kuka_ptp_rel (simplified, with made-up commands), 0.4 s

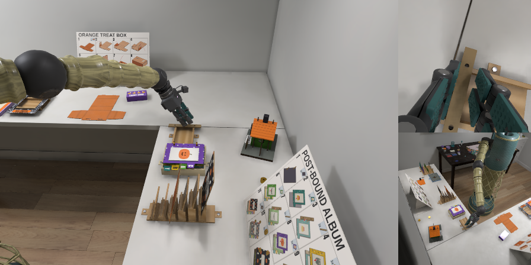R joints 88 1 41 37 97 55 86, 1076 -114 907, 37 -33 -87, -67 -75 0, 24. Torso joints 815. Base. Camera 526 -903 1603, 48 61 -63, 78 -63 -1

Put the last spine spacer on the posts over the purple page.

PTP_REL {A1 -0.69, A2 -0.24, A3 0.05, A4 -0.92, A5 -0.01, A6 -0.17, A7 -0.32}
